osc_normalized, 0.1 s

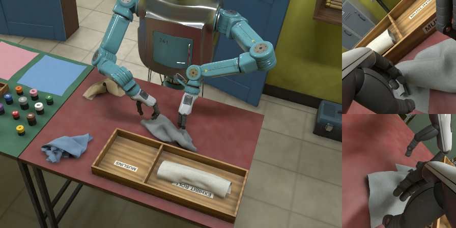R 506 -2 824, 0 0 -100, -4 100 0, 37, tips 15 22 124, 21 73 125, 4 75 125. L 497 161 824, -1 0 -100, -100 -5 1, 30, tips 15 -24 124, 21 -69 126, 4 -70 125. Base. Camera 1643 384 2025, -69 -17 -70, -29 95 6

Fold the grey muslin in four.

[0.000, 0.005, -0.037, 0.000, 0.000, 0.000, 0.16, 0.000, 0.000, 0.000, 0.000, 0.000, 0.000, 0.000, 0.000, 0.000, 0.000, -0.002, -0.039, 0.000, 0.000, 0.000, 0.47, 0.000, 0.033, 0.006, 0.000, -0.012, 0.007, 0.000, 0.000, 0.000, 0.000, 0.000, 0.000]
